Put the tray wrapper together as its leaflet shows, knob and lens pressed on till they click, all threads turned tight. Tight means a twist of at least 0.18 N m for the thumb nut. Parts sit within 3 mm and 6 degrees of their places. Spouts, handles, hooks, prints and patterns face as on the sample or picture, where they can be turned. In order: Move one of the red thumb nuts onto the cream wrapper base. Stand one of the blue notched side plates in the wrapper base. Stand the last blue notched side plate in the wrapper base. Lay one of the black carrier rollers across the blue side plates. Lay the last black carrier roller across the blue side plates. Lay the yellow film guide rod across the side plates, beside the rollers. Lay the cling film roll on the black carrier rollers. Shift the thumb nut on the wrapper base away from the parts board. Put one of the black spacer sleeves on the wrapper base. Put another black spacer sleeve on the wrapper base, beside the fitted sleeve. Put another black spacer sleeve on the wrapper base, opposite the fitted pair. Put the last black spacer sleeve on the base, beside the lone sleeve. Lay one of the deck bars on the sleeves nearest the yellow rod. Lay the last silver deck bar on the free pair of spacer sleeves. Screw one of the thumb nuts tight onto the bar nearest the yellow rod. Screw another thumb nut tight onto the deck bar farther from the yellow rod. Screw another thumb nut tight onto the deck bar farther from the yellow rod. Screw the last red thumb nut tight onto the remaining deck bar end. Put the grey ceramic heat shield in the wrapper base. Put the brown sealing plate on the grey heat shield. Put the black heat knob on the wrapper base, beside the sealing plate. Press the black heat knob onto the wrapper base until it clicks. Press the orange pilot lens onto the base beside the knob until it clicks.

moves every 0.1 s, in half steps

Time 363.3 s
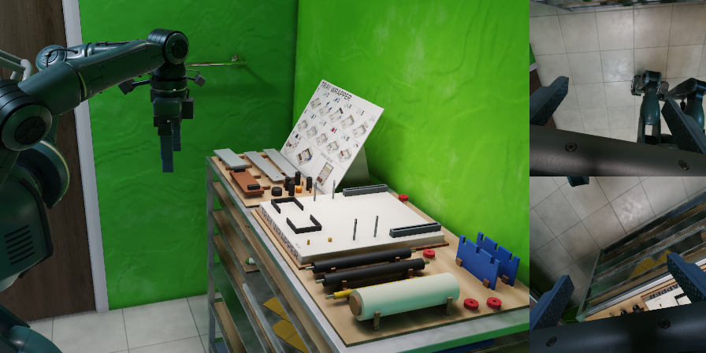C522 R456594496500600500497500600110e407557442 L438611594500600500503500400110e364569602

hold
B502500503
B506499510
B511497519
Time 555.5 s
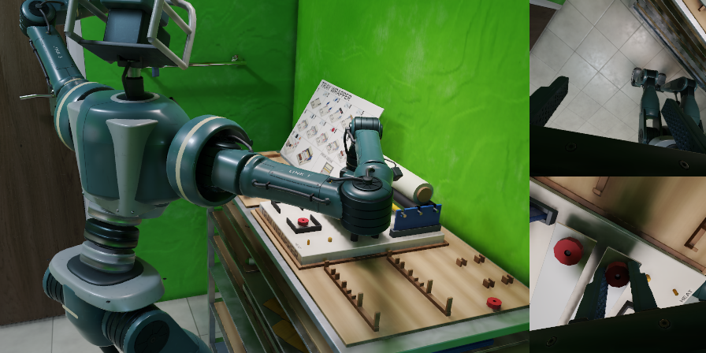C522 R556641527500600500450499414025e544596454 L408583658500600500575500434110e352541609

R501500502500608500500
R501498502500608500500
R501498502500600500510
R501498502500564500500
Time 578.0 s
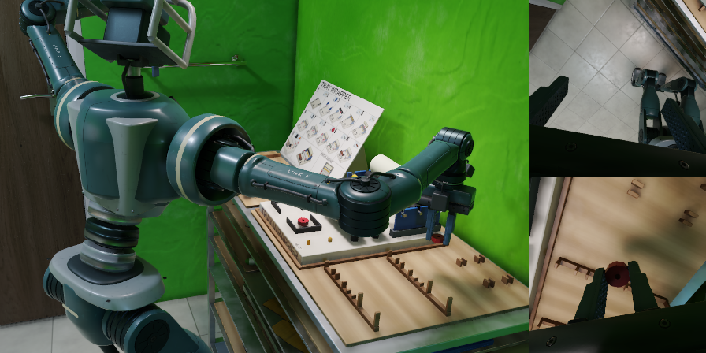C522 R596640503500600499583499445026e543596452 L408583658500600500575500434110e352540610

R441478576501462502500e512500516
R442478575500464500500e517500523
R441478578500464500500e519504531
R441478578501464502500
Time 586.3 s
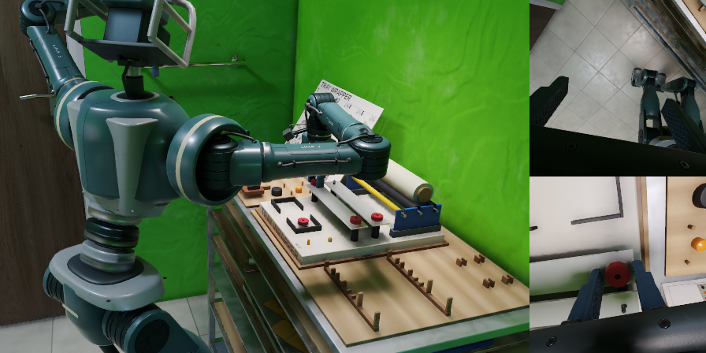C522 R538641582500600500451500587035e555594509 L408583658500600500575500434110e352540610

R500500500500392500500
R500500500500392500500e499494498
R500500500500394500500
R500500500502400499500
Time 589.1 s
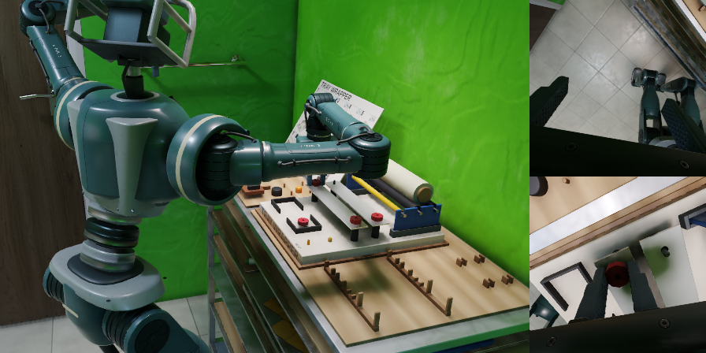C522 R538641582500600500600500502025e555593509 L408583658500600500575500434110e352540610

R500500500501608502500
R500500500501608502500e499492503
R500500500501608502500
R500500500501608502500
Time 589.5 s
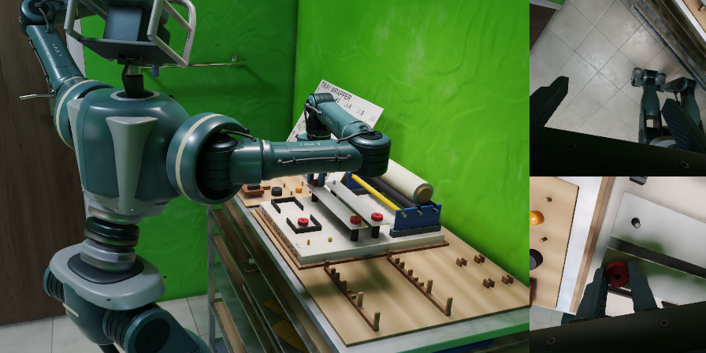C522 R538641582500600500570500429025e555592509 L408583658500600500575500434110e352540610

R500500500501610502500
R500500500501608502500
R500500500501608502500
R500498500501608502500
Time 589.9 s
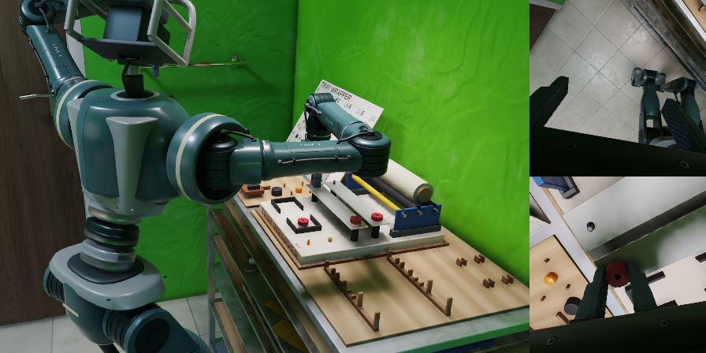C522 R538641582500600500507500400025e554593509 L408583658500600500575500434110e352540610

R500498500501608502500e500492496
R500498500501606502500
R500498500501608502500
R500498500500600500510
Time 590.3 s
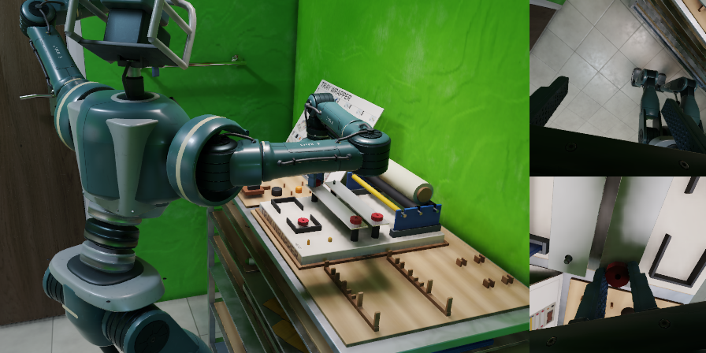C522 R538641582500600500426500433025e554592509 L408583658500600500575500434110e352541610

R500498500500564500500
hold
hold
hold
hold
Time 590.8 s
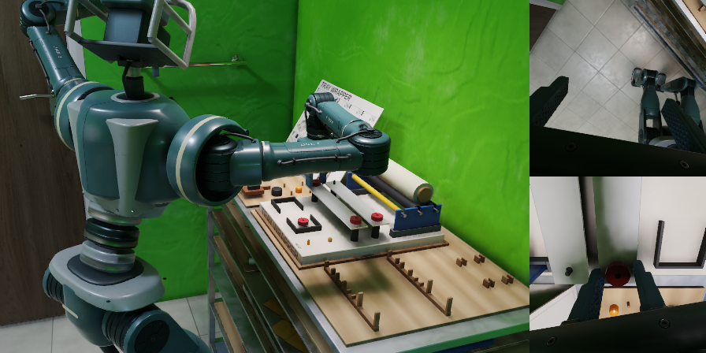C522 R538641582500600500415500448035e554592509 L408583658500600500575500434110e352541610

R500502500500456500500
R500502500500410500500
R500500500500394500500
R500500500500392500500
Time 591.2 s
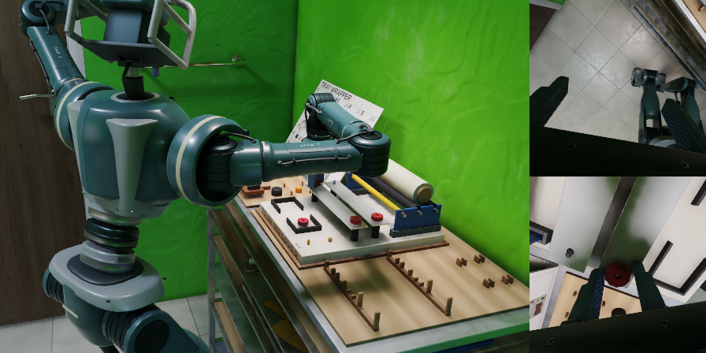C522 R538641582500600500452500412035e554592509 L408583658500600500575500434110e352541610

R500500500500392500500
R500500500500392500500e500496500
R500500500500392500500
R500500500502392499500
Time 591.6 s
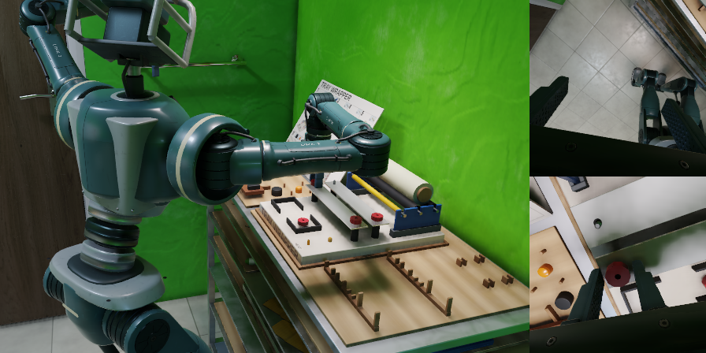C522 R538641582500600500530500405035e554592509 L408583658500600500575500434110e352540610

R500500500500392500500
R500498500500392500500
R500500500500392500500
R500500500500392500500
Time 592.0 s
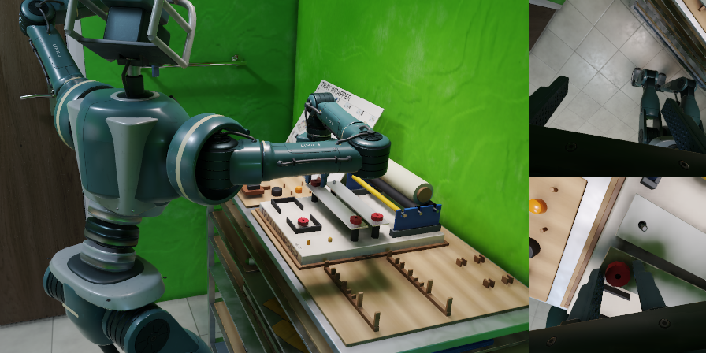C522 R538641582500600500585500447035e554593509 L408583658500600500575500434110e352540610

R500500500500392500500
R500500500500392500500e501496497 Le502500499
R500500500500392500500
R500500500500394500500
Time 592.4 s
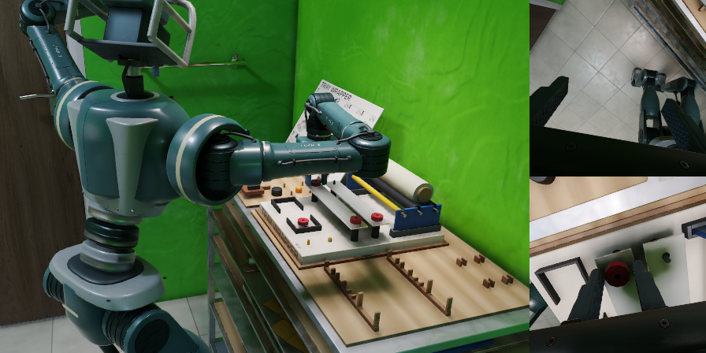C522 R538641582500600500597500525035e554593509 L408583658500600500575500434110e352540610

R500500500500392500500
R500500500500392500500
R500500500500392500500
R500500500500392500500
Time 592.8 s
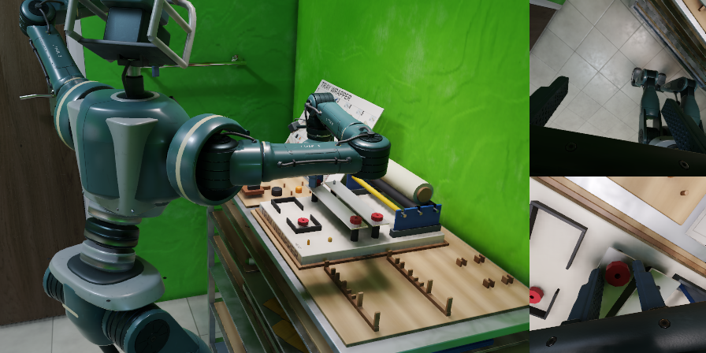C522 R538641581500600500548500587035e554594509 L408583658500600500575500434110e352540610

R500500500500392500500e500498500
R500500500500392500500
R500500500500394500500
R500500500500394500500
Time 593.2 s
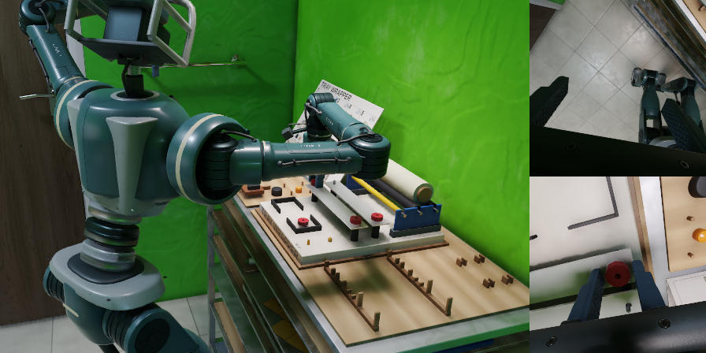C522 R538641581500600500461500592035e555594509 L408583658500600500575500434110e352540610

R500500500500392500500
R500500500500392500500
R500500500500392500500
R500500500500400500500e502496499
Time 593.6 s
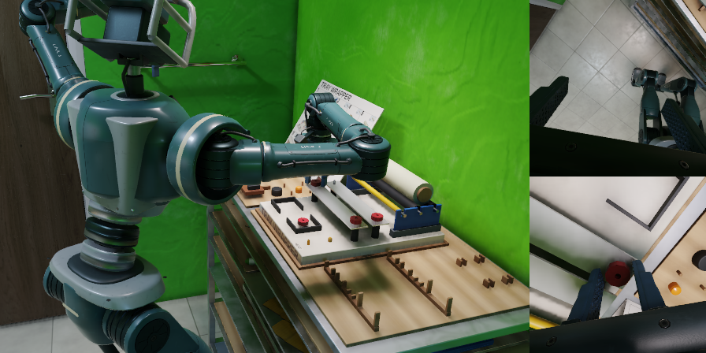C522 R538641582500600500411500545035e555594509 L408583658500600500575500434110e352540610

R500500500500438500500
R500500500500478500500
hold
R500500500500500500480
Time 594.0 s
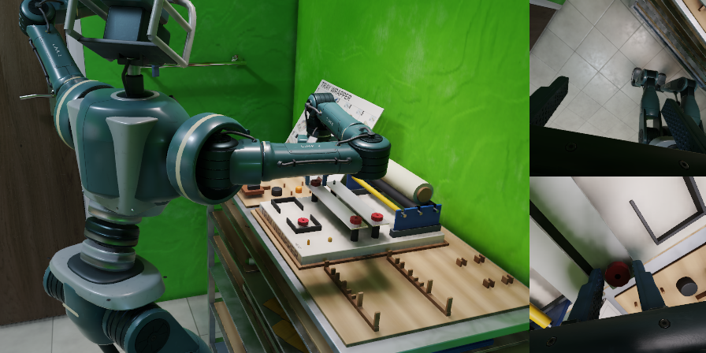C522 R538641581500600500400500508035e555594509 L408583658500600500575500434110e352540610

hold
hold
hold
R500500500500508500500
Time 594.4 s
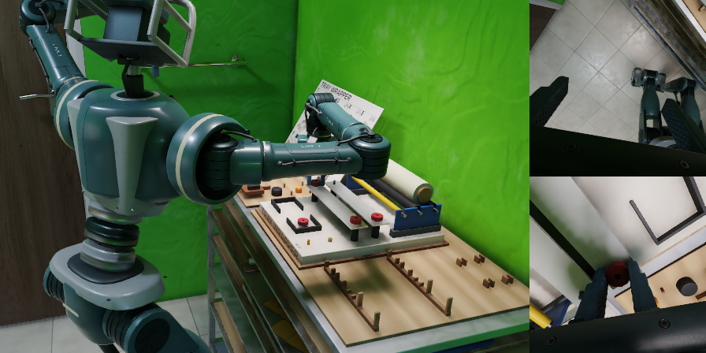C522 R538641581500600500400500508025e555594509 L408583658500600500575500434110e352540610

R500500500500544500500
R500500500500584500500
R500500500500604500500
R500500500500608500500
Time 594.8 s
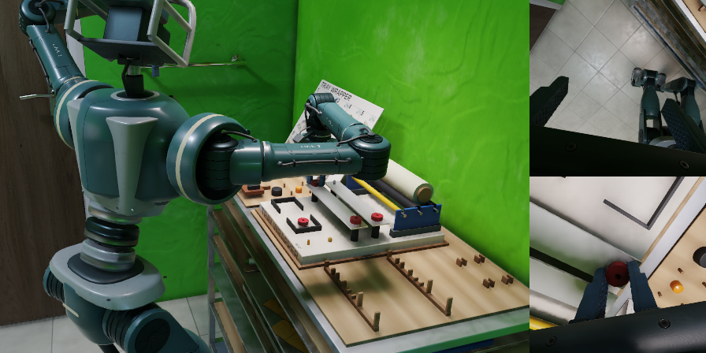C522 R538641581500600500418500557025e555594509 L408583658500600500575500434110e352540610

R500500500500608500500e500494500 Le502500499
R500500500500608500500
R500500500500608500500
R500500500500608500500
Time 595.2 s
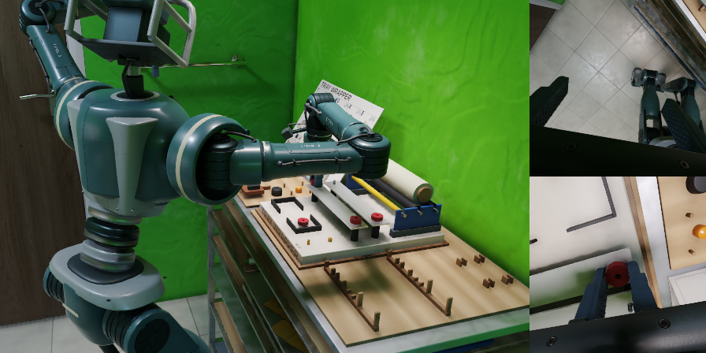C522 R538641582500600500485500599025e555594509 L408583658500600500575500434110e352540610

R500500500500608500500
R500500500500608500500
R500500500501608502500e499494498
R500500500501610502500
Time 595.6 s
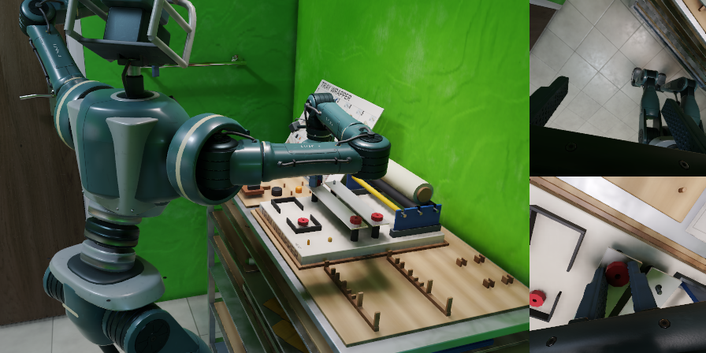C522 R538641582500600500561500579025e555593509 L408583658500600500575500434110e352540609

R500500500500608500500
R500500500500608500500
R500500500501608502500
R500500500501606502500
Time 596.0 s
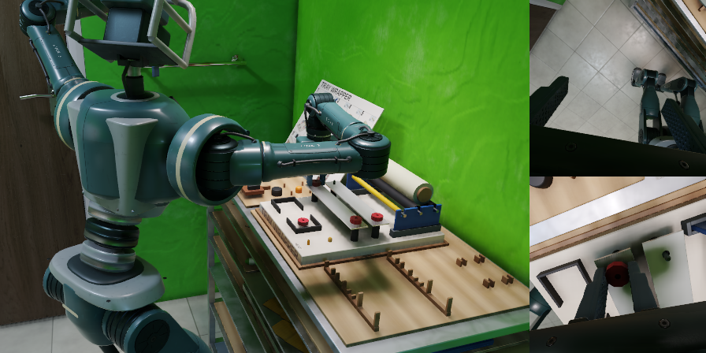C522 R538641582500600500598500521025e555593509 L408583658500600500575500434110e352540609

R500500500500608500500
R500498500501608502500e500496500
R500498500501610502500
R500498500501608502500
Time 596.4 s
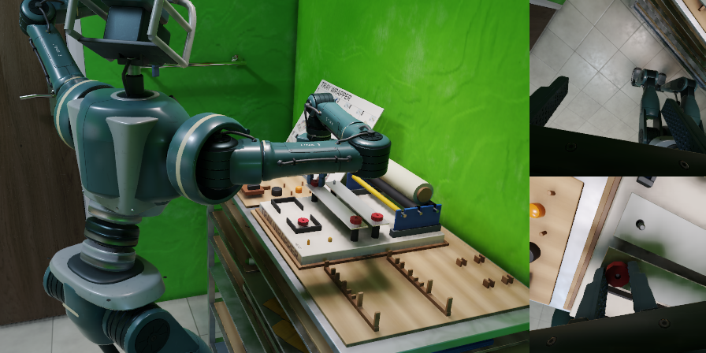C522 R538641582500600500582500443025e555593509 L408583658500600500575500434110e352540610

R500498500501608502500
R500498500501608502500e499494498 Le502500499
R500498500500608500500
R500498500500608500500
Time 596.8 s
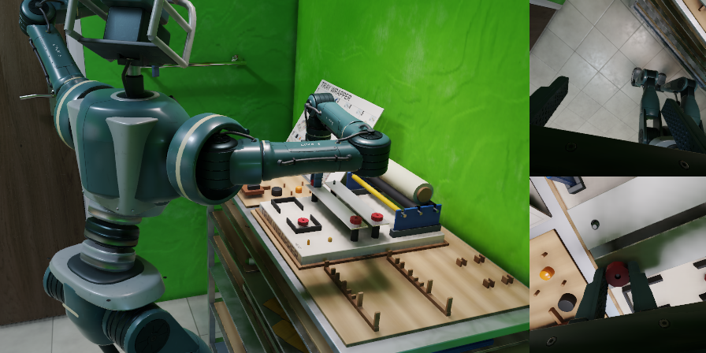C522 R538641582500600500506500400025e554592509 L408583658500600500575500434110e352540609

R500498500500608500500
R500498500500606500500
R500498500500608500500
R500498500500600500510e500494500
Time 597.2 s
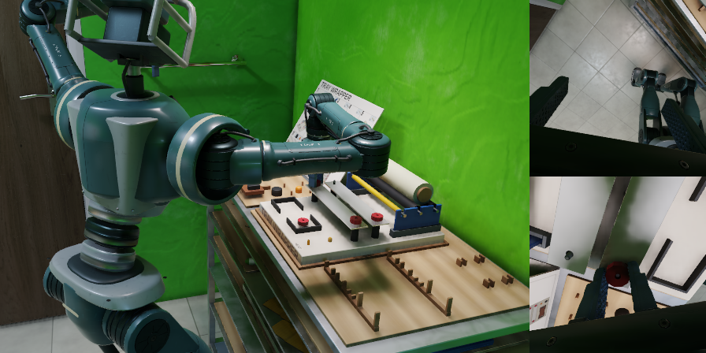C522 R538641581500600500432500427025e555593509 L408583658500600500575500434110e352540609

R500498500500562500500
R500500500500522500500
hold
hold
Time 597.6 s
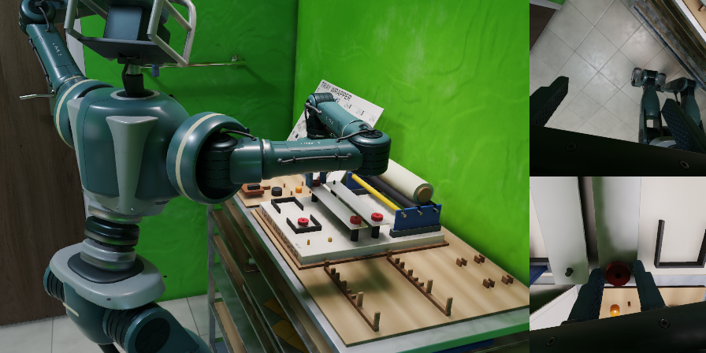C522 R538641582500600500414500449035e554592509 L408583658500600500575500434110e352539609

hold
R499500498500456500500
R500500500500410500500
R500500500500394500500
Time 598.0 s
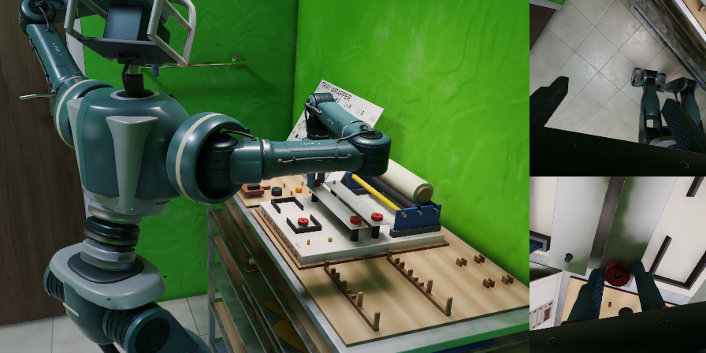C522 R538641582500600500443500418035e555592509 L408583658500600500575500434110e352539609

R500500500500394500500
R500500500500392500500
R500500500500392500500
R500500500500394500500
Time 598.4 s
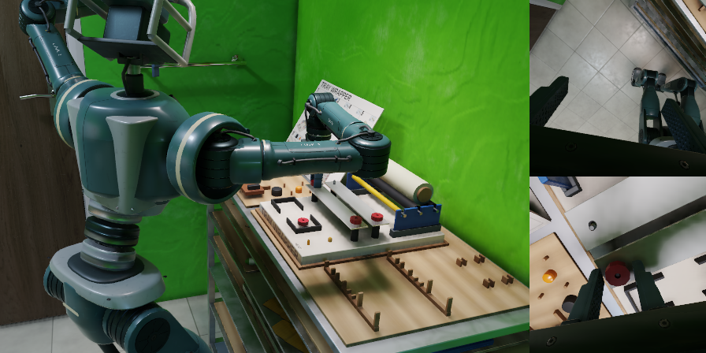C522 R538641581500600500520500402035e555593509 L408583658500600500575500434110e352539609

R500500500500394500500e499494498
R500500500500392500500
R500500500500392500500
R500500500502392499500
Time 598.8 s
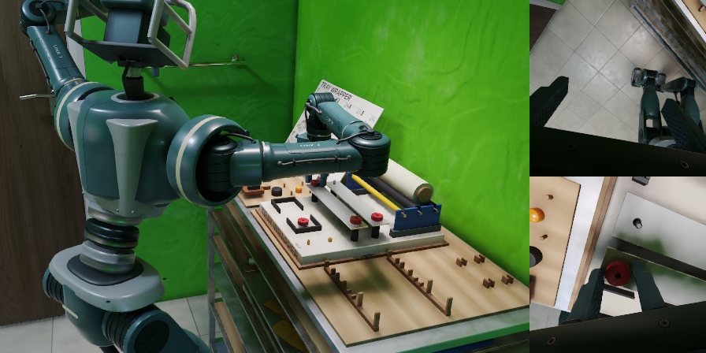C522 R538641582500600500579500439035e554593509 L408583658500600500575500434110e352540609

R500500500500392500500
R500500500500392500500
R500500500500392500500
R500500500500392500500
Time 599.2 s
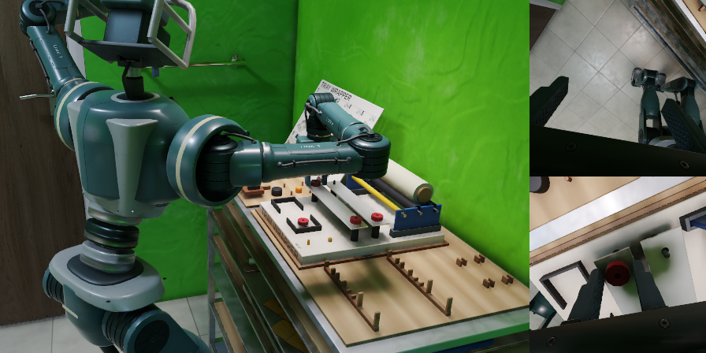C522 R538641581500600500597500525035e554593509 L408583658500600500575500434110e352540609

R500500500500394500500e500498500
R500500500500394500500
R500500500500392500500
R500502500500392500500
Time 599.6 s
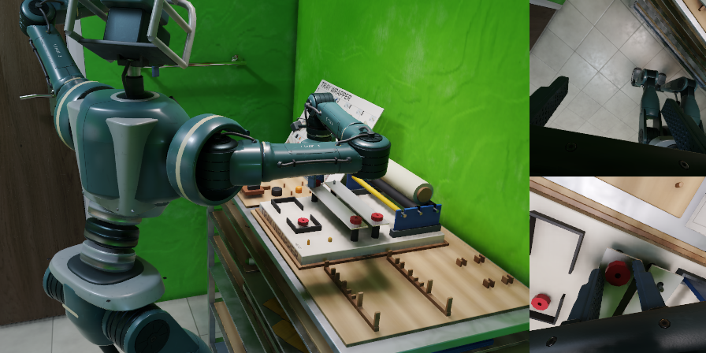C522 R538641581500600500549500587035e554594509 L408583658500600500575500434110e352540609

R500500500500392500500
R500500500500392500500e500494496
R500500500500392500500
R500498500500394500500
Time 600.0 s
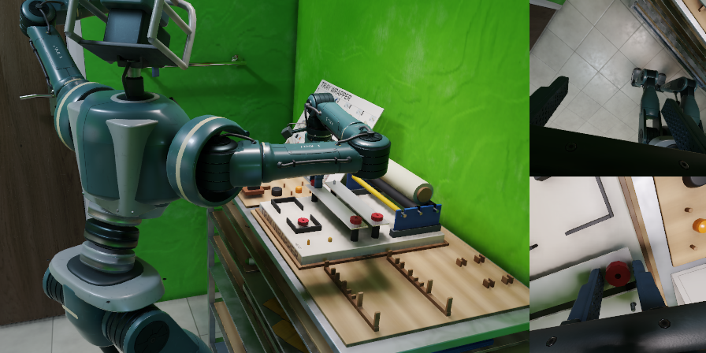C522 R538641581500600500471500596035e554593509 L408583658500600500575500434110e352541609

R500500500500392500500
R500500500500392500500
R500500500500392500500
R500500500500392500500
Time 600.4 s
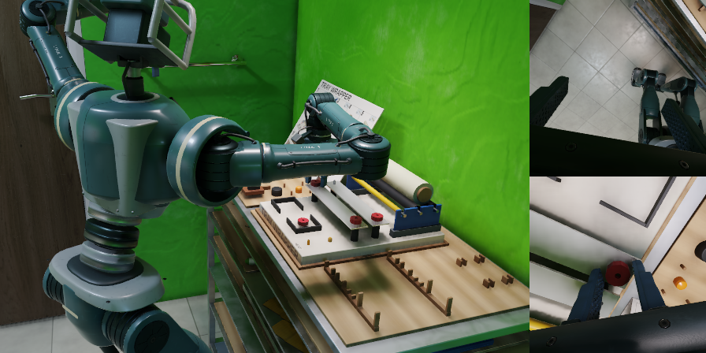C522 R538641581500600500411500545035e555594509 L408583658500600500575500434110e352540609

R500500500500400500500
R500500500500436500500
hold
hold
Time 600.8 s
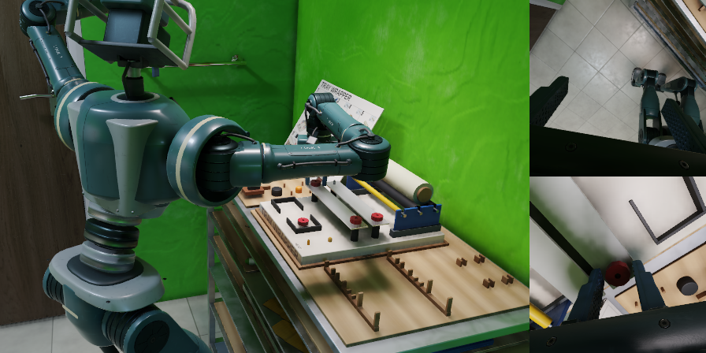C522 R538641581500600500400500509035e555595509 L408583658500600500575500434110e352540609

R500500500500500500480
hold
hold
hold
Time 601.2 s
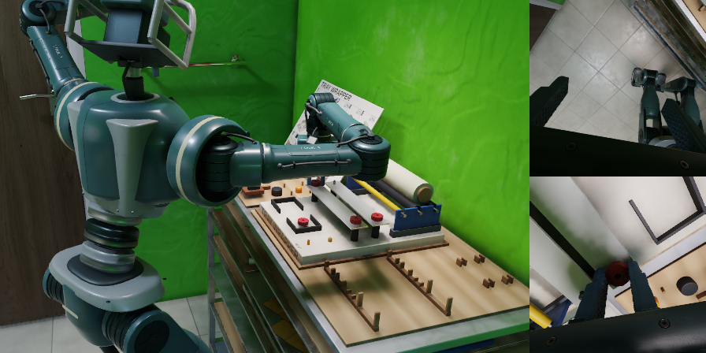C522 R538641581500600500400500509025e555595509 L408583658500600500575500434110e352540609

hold
hold
R500500500500544500500e500494500
R500500500500588500500
R500500500500602500500
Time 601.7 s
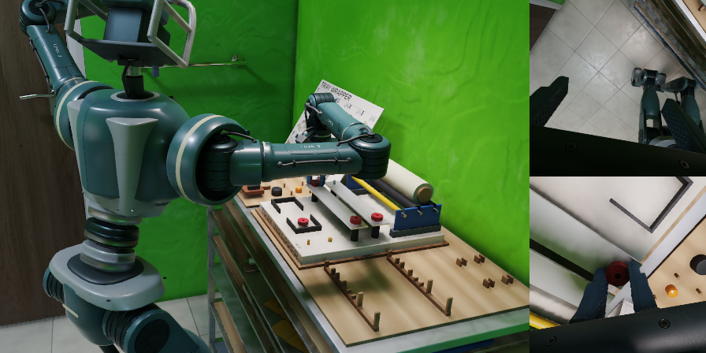C522 R538641581500600500412500548025e555594509 L408583658500600500575500434110e352540609

R500500500500604500500
R500500500500604500500
R500500500500604500500e499494503
R500500500500604500500
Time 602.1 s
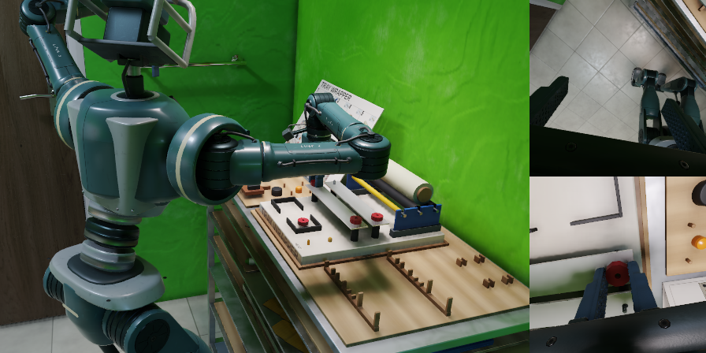C522 R538641582500600500471500596025e555594509 L408583658500600500575500434110e352540609

R500500500500606500500
R500500500501606502500
R500500500501604502500
R500500500500604500500
